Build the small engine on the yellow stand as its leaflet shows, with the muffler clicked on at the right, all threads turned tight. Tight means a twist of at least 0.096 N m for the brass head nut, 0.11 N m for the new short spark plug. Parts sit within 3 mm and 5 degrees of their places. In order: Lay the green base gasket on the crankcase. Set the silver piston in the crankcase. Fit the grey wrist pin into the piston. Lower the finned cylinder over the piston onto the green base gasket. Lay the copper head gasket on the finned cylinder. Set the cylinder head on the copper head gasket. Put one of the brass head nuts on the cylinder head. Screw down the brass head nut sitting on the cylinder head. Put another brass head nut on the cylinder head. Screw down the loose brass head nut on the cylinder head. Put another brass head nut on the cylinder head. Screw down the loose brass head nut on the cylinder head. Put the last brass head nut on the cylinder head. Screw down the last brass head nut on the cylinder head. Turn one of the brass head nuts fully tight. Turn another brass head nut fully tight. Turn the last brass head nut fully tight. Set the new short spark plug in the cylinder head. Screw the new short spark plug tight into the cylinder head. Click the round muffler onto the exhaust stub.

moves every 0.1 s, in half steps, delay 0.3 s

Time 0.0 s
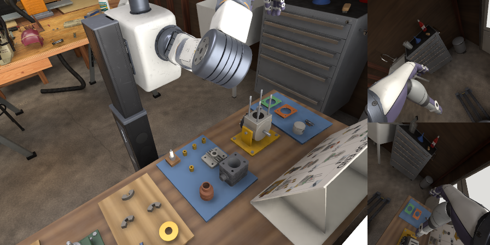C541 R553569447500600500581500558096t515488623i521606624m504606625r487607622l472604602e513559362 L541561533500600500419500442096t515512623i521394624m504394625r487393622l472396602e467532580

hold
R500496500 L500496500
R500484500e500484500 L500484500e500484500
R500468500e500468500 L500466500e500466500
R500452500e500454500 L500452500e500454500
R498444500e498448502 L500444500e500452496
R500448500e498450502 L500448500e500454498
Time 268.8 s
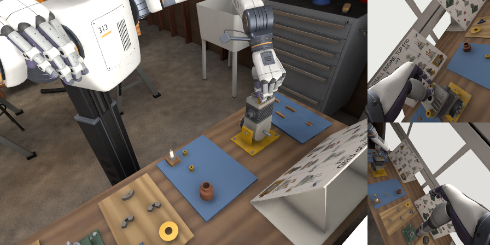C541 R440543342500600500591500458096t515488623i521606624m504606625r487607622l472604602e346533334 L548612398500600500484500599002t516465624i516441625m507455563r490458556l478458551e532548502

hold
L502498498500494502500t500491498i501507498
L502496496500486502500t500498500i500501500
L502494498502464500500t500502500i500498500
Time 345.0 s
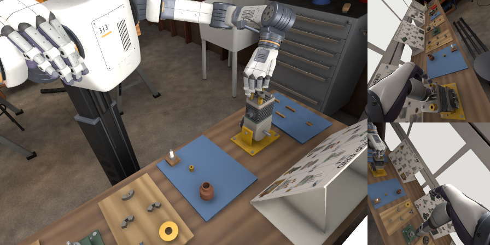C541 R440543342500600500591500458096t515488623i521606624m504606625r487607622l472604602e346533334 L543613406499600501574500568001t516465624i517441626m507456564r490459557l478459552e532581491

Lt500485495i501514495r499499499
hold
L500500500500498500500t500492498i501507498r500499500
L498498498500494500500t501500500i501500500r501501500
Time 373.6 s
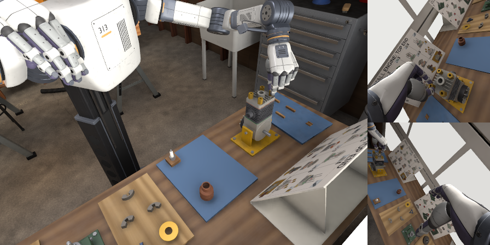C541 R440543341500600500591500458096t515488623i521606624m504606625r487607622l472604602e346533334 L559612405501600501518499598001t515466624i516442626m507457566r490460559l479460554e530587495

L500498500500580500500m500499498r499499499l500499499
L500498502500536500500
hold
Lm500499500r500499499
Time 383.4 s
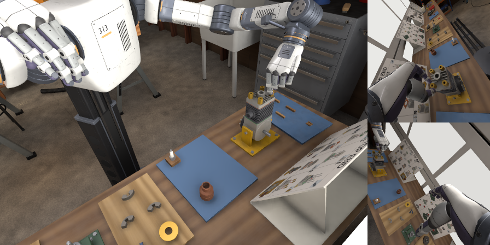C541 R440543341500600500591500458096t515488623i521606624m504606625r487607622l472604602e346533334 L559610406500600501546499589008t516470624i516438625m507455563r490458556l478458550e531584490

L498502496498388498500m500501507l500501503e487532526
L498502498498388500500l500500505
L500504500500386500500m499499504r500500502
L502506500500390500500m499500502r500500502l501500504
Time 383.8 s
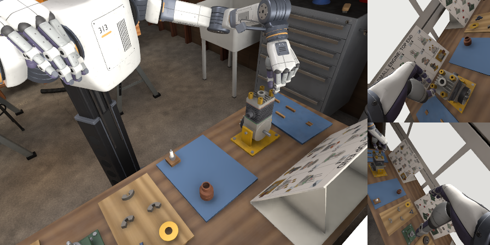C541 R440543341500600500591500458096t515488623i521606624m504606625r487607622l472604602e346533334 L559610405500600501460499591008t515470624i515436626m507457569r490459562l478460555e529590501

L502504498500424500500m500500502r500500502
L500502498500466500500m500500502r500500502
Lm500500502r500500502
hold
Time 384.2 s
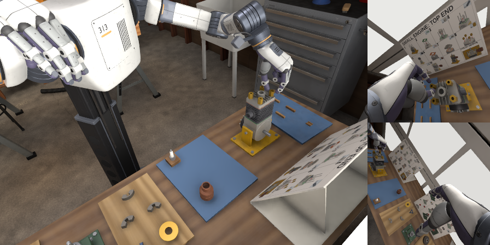C541 R440543341500600500591500458096t515488623i521606624m504606625r487607622l472604602e346533334 L559611405500600500415500552008t515470624i515436626m506457572r490459564l479461559e528592496

L502500502r500501501
hold
L500502498t500496500i501506500
L500504500500502500500
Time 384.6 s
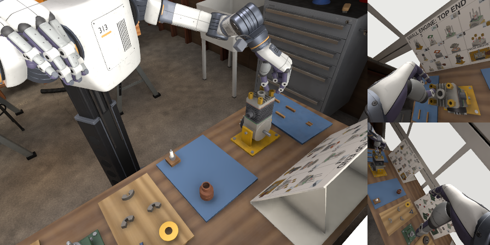C541 R440543342500600500591500458096t515488623i521606624m504606625r487607622l472604602e346533334 L559611406500600500413500549008t515470624i515436626m506457574r490460566l479460560e528592495

L500506502500504500500t500496500i501506500
Lt500501500i501506500
L500502500500504500500t500496499i501505498
L500502500500506500500t500490497i501510496m500500497r500499498l500500498
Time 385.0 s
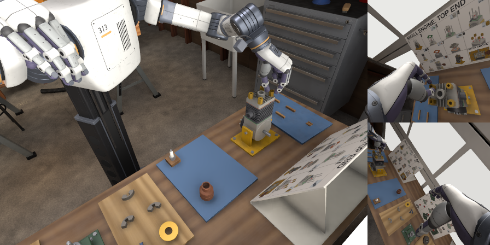C541 R440543341500600500591500458096t515488623i521606624m504606625r487607622l472604602e346533334 L559611406500600500414500551003t515468625i516441626m506457574r490460566l479460560e528593496

L498502500500528500500t501485495i502514494r500500497
L498500500502568500500m500500497r500500497l501500497
L500500502500598500500m500500497r500500497
L500500502500610502500m500500497r500500497l501500498
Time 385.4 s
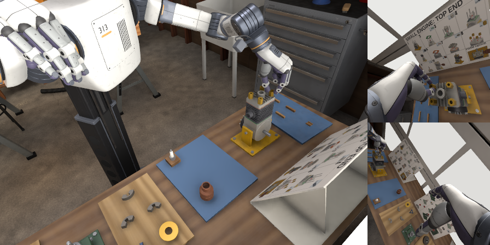C541 R440543341500600500591500458096t515488623i521606624m504606625r487607622l472604602e346533334 L559612405500600500422500562002t515466624i516443625m506457572r490460564l479460558e528593497

L502500500498612502500m500500497r500500497l500500498
L502500500498612500500
L500500500498610500500m500500497r500500497l500500498
L500500500500612500500
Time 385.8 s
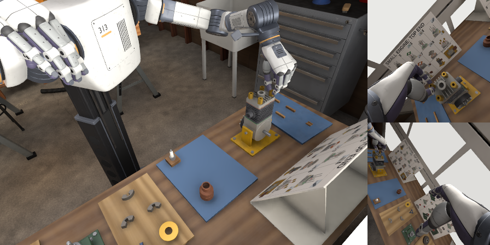C541 R440543342500600500591500458096t515488623i521606624m504606625r487607622l472604602e346533334 L559612406500600501478499598002t516466624i516442626m506456569r490460561l479460555e528590501

L502500500500614502500t500488496m500500497r500499498l500499498
L502500500500616502500
L500500500500602500500m500499498r499499499l500499498
L500498500500562500500
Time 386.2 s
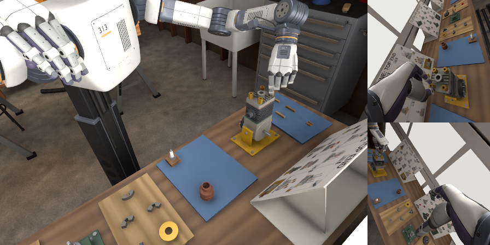C541 R440543341500600500591500458096t515488623i521606624m504606625r487607622l472604602e346533334 L559612405500600500562500579002t516466624i516442626m506456565r491460558l479460553e530585487

Li503515494m500499498r500499499l500499499
hold
hold
L502498500502496498500t500492498i501510497
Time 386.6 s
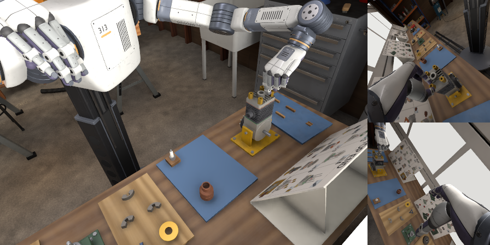C541 R440543341500600500591500458096t515488623i521606624m504606625r487607622l472604602e346533334 L559612405499600500586501550002t516466624i516442625m506455563r490459557l478459551e530578473

L504496500502486498500t501498499i500502499m500500501
L504494502500450500500t500502500i499499500
L502492502500410500500t500504500i499497500
L502494504500386500500e501548616
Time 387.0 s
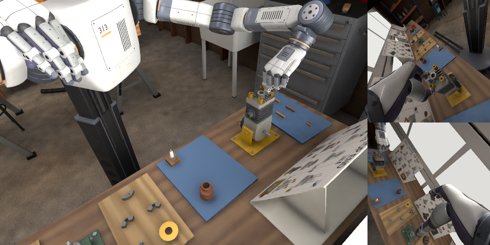C541 R440543341500600500591500458096t515488623i521606624m504606625r487607622l472604602e346533334 L559611405500600501583499556003t516466624i517441626m506455563r490458557l478458551e530578474

L500494504498382500500t500501500
L498498500498386500500i500498500m500500501r500501501l500501501
L496500498498388500500m500502504r500502503l500500503
L498502496500390498500t500501501m500501503r500501506l500502505
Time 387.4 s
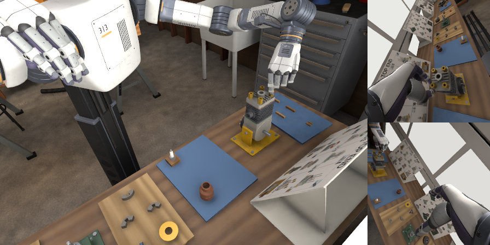C541 R440543342500600500591500458096t515488623i521606624m504606625r487607622l472604602e346533334 L559610406500600501519499598008t515469624i516438626m506455563r490458557l478458551e530586494

L498502498500388500500i499499500m500501506r500500504l500501503
L500504498500388500500m500500505r500501503l501502503
L502506500498388500500m500499504r500500502l501501503
L500504498498420498500m500500502
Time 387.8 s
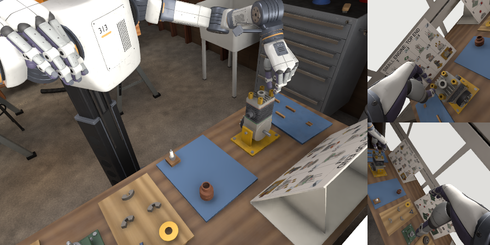C541 R440543341500600500591500458096t515488623i521606624m504606625r487607622l472604602e346533334 L559610406500600501445499583009t515470625i515436626m507457569r491460562l478460556e529589502

L500502498500462498500m500500502r500500502
Lm500500502r500500502l500500502
Lm500500502
Ll500500501
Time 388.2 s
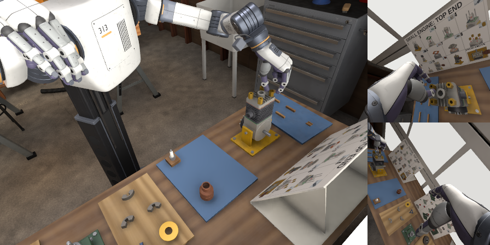C541 R440543341500600500591500458096t515488623i521606624m504606625r487607622l472604602e346533334 L559611405501600500413501550009t515470625i515436626m507457572r491460564l479461558e529591496

hold
hold
L498500500
hold
hold
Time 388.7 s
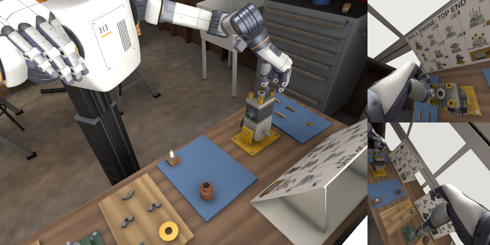C541 R440543341500600500591500458096t515488623i521606624m504606625r487607622l472604602e346533334 L559611405500600500413500550009t515470625i515436626m507457574r491460565l479461560e529591496

hold
L500504500t500494500i501507500
L500506500500502502500
Lt500494500i501507500
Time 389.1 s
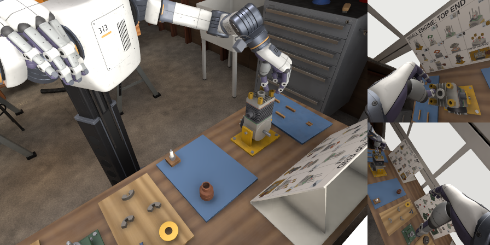C541 R440543342500600500591500458096t515488623i521606624m504606625r487607622l472604602e346533334 L559611406500600500413500550009t515470625i515436626m507457574r491460565l479461560e529591496

L500502502500504500500t500497499i500503499
L500502502500506500500t500492497i501509497m500500499l500500499
L500502500500514500500t501487496i503514495m500500497r500500497l501500497
L500502500500550500500t501485495i503517494
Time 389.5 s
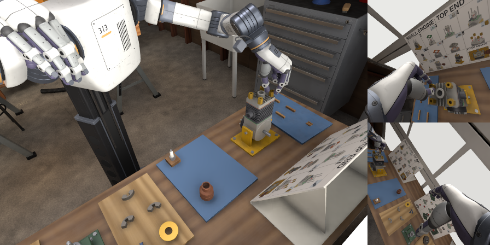C541 R440543341500600500591500458096t515488623i521606624m504606625r487607622l472604602e346533334 L559612406500600500414500551003t515467625i516441627m507457574r491460565l479461560e529591497

L500502500500590500500m500500497r500500497l501499497
L500502502500608502500i502515494m500500497r500500497l501500497
L500500502500610502500m500500497l500500498
L502500500498612502500m500500497r499500497l500500498
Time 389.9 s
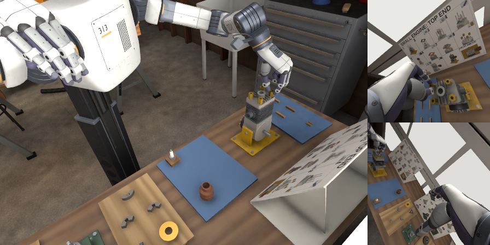C541 R440543342500600500591500458096t515488623i521606624m504606625r487607622l472604602e346533334 L559612406500600501444499583001t515465624i516442626m507456570r491460562l479461556e528590501

L502500500498612500500
L500500500498612500500m500500497r500499497l500499498
L500500500500614500500
L500500500500618502500m500500497l500499498
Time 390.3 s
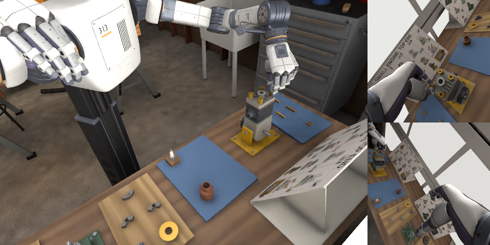C541 R440543341500600500591500458096t515488623i521606624m504606625r487607622l472604602e346533334 L559612406500600501508499600001t516465624i516442626m507456567r490460559l479461554e529588499

L500500498500614502500
L500500500500580500500m500499498r499499499l500499499
L500500500500536500500
hold
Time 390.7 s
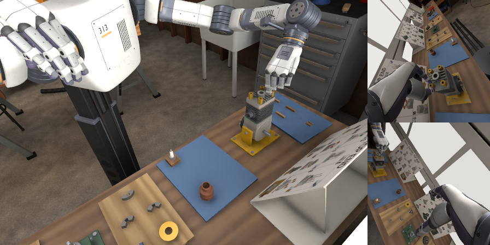C541 R440543341500600500591500458096t515488623i521606624m504606625r487607622l472604602e346533334 L559612406499600500582501557001t516465624i516442626m507456564r491459557l479459552e530580479

Lr500498499
L500500500
hold
Lt500492497i501510497
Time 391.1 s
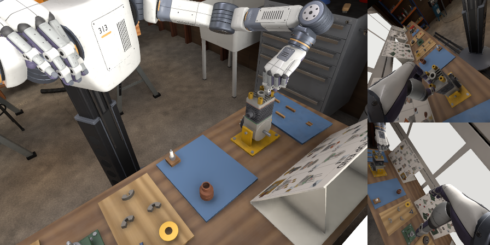C541 R440543342500600500591500458096t515488623i521606624m504606625r487607622l472604602e346533334 L559612406499600500586501550002t516465624i516442626m507455563r490458556l478459551e530578473

L502498500500496500500t500498500i500502500r500501500
L502496500500476500500t500502500i500498500
L502494500500436498500t500503500i500496500
L502492502500402498500t500504499i500496499e507540608
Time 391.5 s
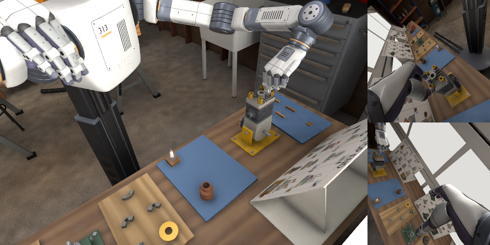C541 R440543341500600500591500458096t515488623i521606624m504606625r487607622l472604602e346533334 L559612406499600500585500552003t516466625i516441626m507455563r490458556l478459551e530578474

L500492504500386500500t500503500
L498494502500384500500m500501504r500502502l500500502
L496498500498386500500r500501506l500501503
L498502498498388500500m500502505r500501505l501502506e487534548
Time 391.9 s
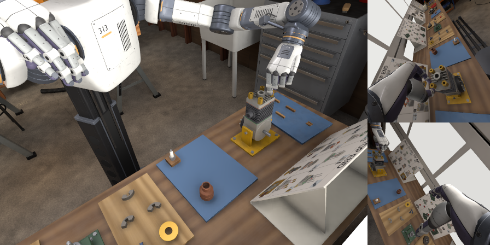C541 R440543341500600500591500458096t515488623i521606624m504606625r487607622l472604602e346533334 L559611406500600501543499590009t515470624i516437625m507455563r490458556l478459551e531584491

L498502498498390500500m499500506
L500502498500388500500t500499500r500500502l500500503
L502504498500386500500m500499504r500500502l500500502
L502508498500394500500m500500502r500500502l500500502
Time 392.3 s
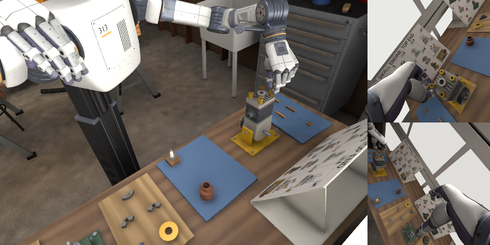C541 R440543341500600500591500458096t515488623i521606624m504606625r487607622l472604602e346533334 L559610406500600500457500590009t515471625i516436625m506457570r490460562l479461557e528590502

L500504498500434500500i499500500m500500502r500500502
L500502498500474500500r500500502
Lr500500502
L500502502502500500500m500500501
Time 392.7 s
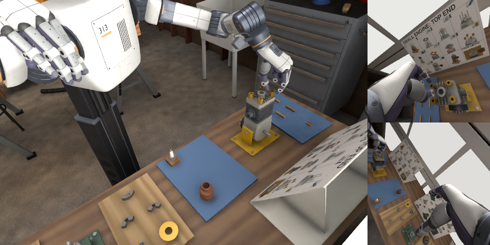C541 R440543341500600500591500458096t515488623i521606624m504606625r487607622l472604602e346533334 L559611405500600500414500552009t515470625i516436625m506457573r490460564l478461559e528592496

hold
L500500500
Lt500495500i501505500
L500502500
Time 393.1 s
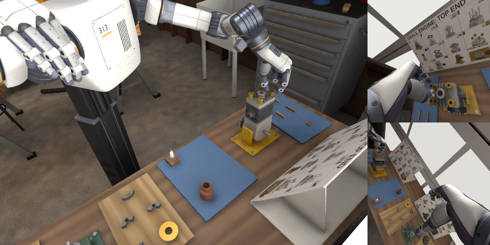C541 R440543342500600500591500458096t515488623i521606624m504606625r487607622l472604602e346533334 L559611406500600500413500550009t515470625i515436625m506457574r490460566l479461559e528592496

L500504500500502500500t500495500i501505500
Lt499500500i500505500
L500504500500504500500t500497499i500502499
L500504500500506500500t501492497i501506497m500500499r500500499l500500499
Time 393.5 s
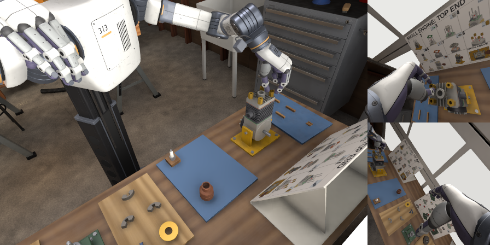C541 R440543342500600500591500458096t515488623i521606624m504606625r487607622l472604602e346533334 L559612406500600500414500551003t515467625i516440626m506457574r490460566l479461559e528592496

L500502500500518500500t501486496i502511496m500500497r500500497l500500497
L500502500500554500500t501484495i502513495l501500497
L500502500500592502500t501485495m500500497r500500497
L502502502500610502500m500500497r500500497l501499498
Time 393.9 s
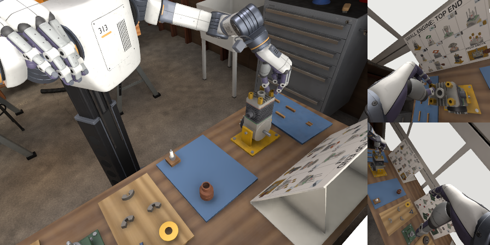C541 R440543341500600500591500458096t515488623i521606624m504606625r487607622l472604602e346533334 L559612406500600500419500559002t515466624i516441625m506456572r490460564l478461557e528592497

L502500500498610500500m500500497l500500498
L502500500498610500500t501487496m500500497r500500497l500500498
L502500498498610500500m500500497l500500498
L502500498500614500500m500500497r500499497l500499498
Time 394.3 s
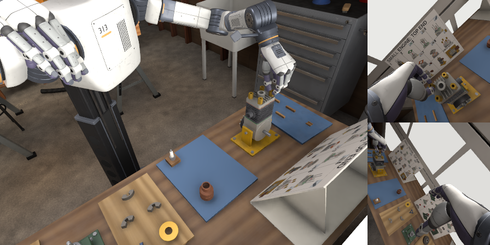C541 R440543342500600500591500458096t515488623i521606624m504606625r487607622l472604602e346533334 L559612406500600501472499596001t516465624i516441625m507456569r490460561l479460555e529590502

L500502498500614502500
L500500498500616502500m500500497l500499498
L500500498500612500500r499499498
L500500500500578500500
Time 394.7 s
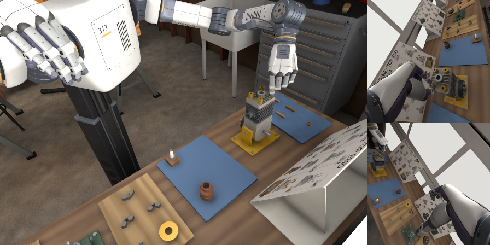C541 R440543342500600500591500458096t515488623i521606624m504606625r487607622l472604602e346533334 L559612406500600500548500588001t516465624i516441625m507456566r490459558l479459553e530586489

Lm500499498r500499499l500499499
L500500500
L500500500502502500500
hold
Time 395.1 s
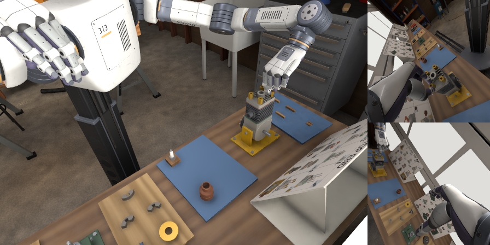C541 R440543341500600500591500458096t515488623i521606624m504606625r487607622l472604602e346533334 L559612406500600499586500551002t516465624i516441625m507455563r490458556l478458551e530578474

hold
L500498500500496500500t500489497i502511497r499499500
L502496500500484500500t500496499i501504499r500499500
L502494500500448500500t500501500i500499500r500501500
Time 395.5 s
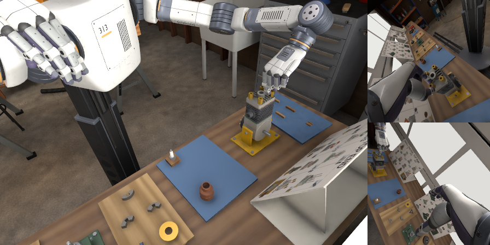C541 R440543341500600500591500458096t515488623i521606624m504606625r487607622l472604602e346533334 L559612406500600500587500550002t516465624i516441625m507455562r490458556l478458551e530578473

L502492500500410500500t500503500i499497500r500501500
L500494502500388500500e501544612
L498494502500384500500
L498498502500386500500t500502500m500500502r500502502l500501501
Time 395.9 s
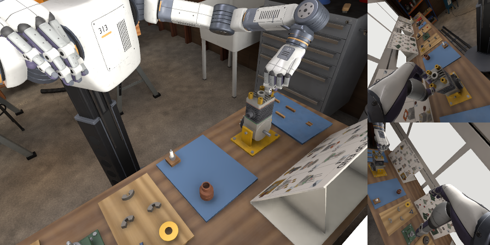C541 R440543341500600500591500458096t515488623i521606624m504606625r487607622l472604602e346533334 L559611405500600501565499576005t516467625i516439625m507455562r490458556l478458551e530583483

L498500498498390500500i500499500m500501507r500501506l501502505e488528558
L498502498498390500500i500499500m500501505r500501505l500502504e487532528
L500502498500388500500i500499500m499501507l501502505
L500504498500386500500m499500505r500500502l500501504
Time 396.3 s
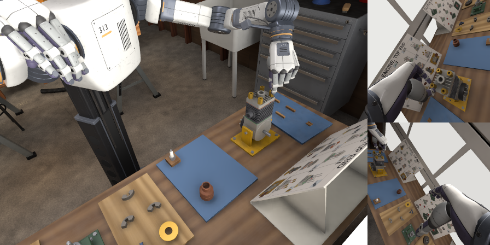C541 R440543342500600500591500458096t515488623i521606624m504606625r487607622l472604602e346533334 L559610406500600501490499600008t516469624i515437625m507456565r490460559l478459552e529589500

L500506498500386500500m500500505r500500502l501500504
L500506500500420498500t500501500r500500502l500500502
L500502498500464498500m500500502r500500502l500500501
L502502500502492500500r500500502l500500501
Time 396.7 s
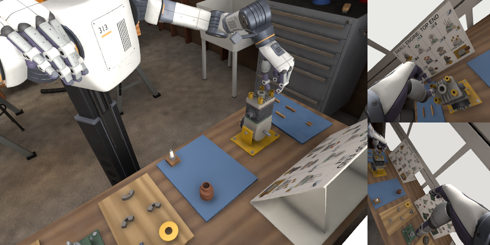C541 R440543342500600500591500458096t515488623i521606624m504606625r487607622l472604602e346533334 L559611406500600499417500556008t516470624i515436625m506457573r490460563l479461559e528593498

Lr500500502
Lt499496500i500503500
L500502500t499495500i500505500
L500504500t499495500
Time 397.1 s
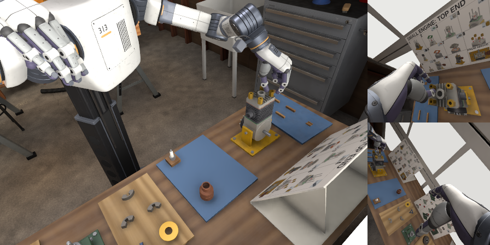C541 R440543341500600500591500458096t515488623i521606624m504606625r487607622l472604602e346533334 L559611406500600500413500550009t516470624i515436625m506457574r490460565l478461560e528593495

L500506502502502500500t500499500i500505500
L500504502t501500500i501505500
L500502500500506502500t501494498i501505498
L500502500500510502500t501488496i502510496m500500497r500499498l500500498
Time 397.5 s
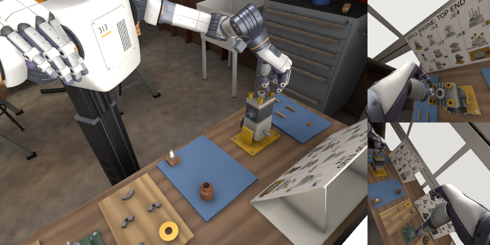C541 R440543341500600500591500458096t515488623i521606624m504606625r487607622l472604602e346533334 L559612406500600501414500551004t515467625i516441626m506457574r490460566l479461560e528593495

L500502500500544500500t501484494i502514494r500500497l501500497
L498500500500584500500t501485495m500500497r500500497
L500500502498606502500m500500497r500500497l501499497
L500500500498608502500m500500497r500500497
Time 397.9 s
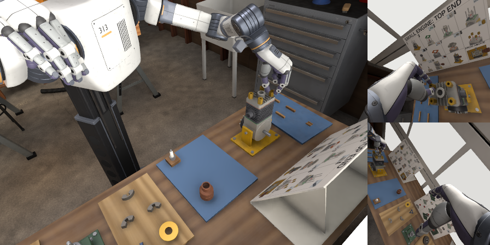C541 R440543341500600500591500458096t515488623i521606624m504606625r487607622l472604602e346533334 L559612406500600501427499568001t515466624i516442625m506456572r490460564l479461558e528593497

L500500500498608502500m500500497r500500497l500500498
L500500500498612500500t501487496m500500497r500500497l500500498
L500500500498612500500
L500500500500612500500m500500497r500499497l500499498
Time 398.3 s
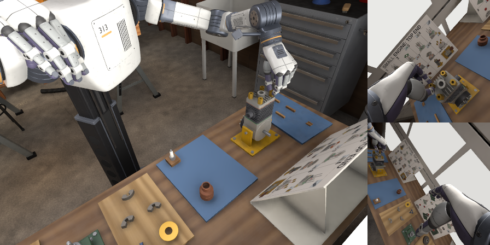C541 R440543342500600500591500458096t515488623i521606624m504606625r487607622l472604602e346533334 L559612406500600501485499599001t515465624i516441625m506456569r490460560l479460555e528591500

L500500500500616500500
L500500500500616500500m500500497l500499498
L500498500500586502500m500499498r499499499
L500498500500542500500
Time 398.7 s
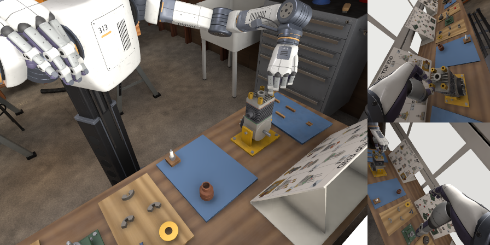C541 R440543341500600500591500458096t515488623i521606624m504606625r487607622l472604602e346533334 L559612406500600501561500580001t515465624i516441625m506456565r490459557l479459552e530584485

hold
Lm500500499r500498499
hold
hold
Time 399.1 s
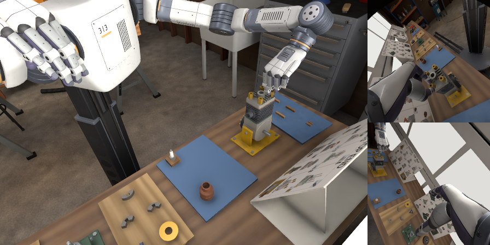C541 R440543341500600500591500458096t515488623i521606624m504606625r487607622l472604602e346533334 L559612406500600500587500550002t515465624i516442625m507455563r490458556l478459551e529578473

L502498502500496500500t501490497i502510496
L502496502500486500500t500497499i500503499r500501500
L502494502500448500500t500501500i500499500
L502490502500410500500t500504500i500497500
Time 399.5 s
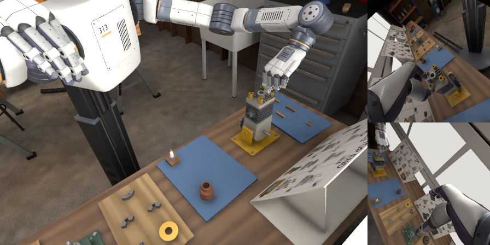C541 R440543341500600500591500458096t515488623i521606624m504606625r487607622l472604602e346533334 L559612406500600500586500551002t515465624i516441625m507455562r490457556l478459551e529578473

L500492504500388500500e501546610
L500494502500384500500
L498498500500386500500
L498500498498386498500
